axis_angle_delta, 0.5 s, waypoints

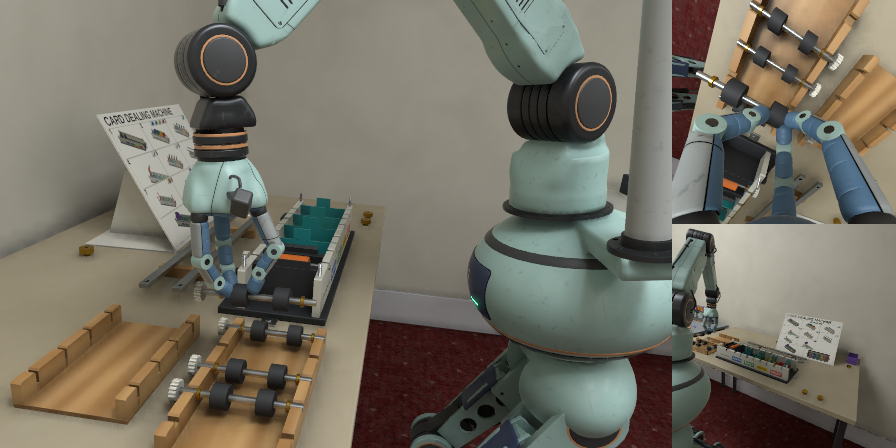R 397 306 123, -9 1 -100, 100 -1 -9, 12, tips 0 -26 146, 7 4 147, -7 4 148. Base. Camera 222 853 368, 10 -96 -28, -99 -12 7

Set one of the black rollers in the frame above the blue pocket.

position: 0.8 -19.7 1.7; rotation: -0.74 -0.25 -0.62 0.8; gripper: 2.0; thumb: 0.0 2.0 -0.9; index: -2.8 -1.5 -2.2; middle: 2.8 -1.6 -2.3
base: 0.0 0.0 0.0
